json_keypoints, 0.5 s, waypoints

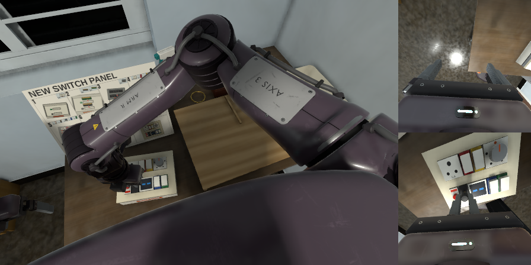R 338 132 94, 0 0 -100, -38 -93 0, 17. L 332 422 127, 0 0 -100, 0 -100 0, 110. Base. Head -20 60. Camera 117 -19 702, 47 -17 -87, -34 -94 0
{"right": {"points": [337.7, 132.0, 214.2, 344.6, 149.2, 94.2, 330.7, 115.0, 94.2]}, "left": {"points": [332.5, 421.7, 246.5, 332.2, 356.5, 126.6, 332.2, 486.5, 126.4]}, "base": [0.0, 0.0, 0.000], "head": [-0.348, 1.049]}

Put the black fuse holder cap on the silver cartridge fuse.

{"right": {"points": [339.3, 131.1, 210.2, 343.3, 140.7, 90.3, 335.8, 122.2, 90.2]}, "left": {"points": [332.7, 421.2, 247.1, 332.3, 356.0, 127.3, 332.4, 486.0, 127.0]}, "base": [0.1, 0.1, 0.000], "head": [-0.337, 1.049]}
